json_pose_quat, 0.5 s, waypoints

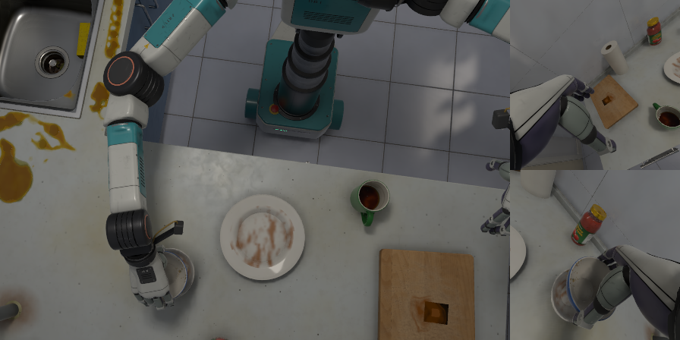R 721 -294 130, 0 0 -100, 95 30 0, 93, tips 15 -13 120, 22 109 116, 4 108 122, -12 105 119, -29 99 100. L 480 310 380, 0 0 -100, -100 0 0, 93, tips 15 10 122, 21 -103 119, 4 -105 123, -13 -106 119, -28 -102 98. Camera 614 -108 1157, -16 -1 -99, -13 99 1
{"right": {"position": [0.721, -0.294, 0.130], "rotation": [0.001, 0.592, 0.806, 0.002], "gripper": 0.093, "thumb": [0.015, -0.013, 0.120], "index": [0.022, 0.109, 0.116], "middle": [0.004, 0.108, 0.122], "ring": [-0.012, 0.105, 0.119], "little": [-0.029, 0.099, 0.100]}, "left": {"position": [0.480, 0.310, 0.380], "rotation": [0.000, 0.707, -0.707, 0.000], "gripper": 0.093, "thumb": [0.015, 0.010, 0.122], "index": [0.021, -0.103, 0.119], "middle": [0.004, -0.105, 0.123], "ring": [-0.013, -0.106, 0.119], "little": [-0.028, -0.102, 0.098]}}

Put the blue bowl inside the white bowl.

{"right": {"position": [0.721, -0.294, 0.121], "rotation": [0.003, 0.592, 0.806, 0.001], "gripper": 0.092, "thumb": [0.009, 0.000, 0.121], "index": [0.021, 0.093, 0.121], "middle": [0.004, 0.098, 0.123], "ring": [-0.010, 0.095, 0.122]}, "left": {"position": [0.481, 0.310, 0.380]}}
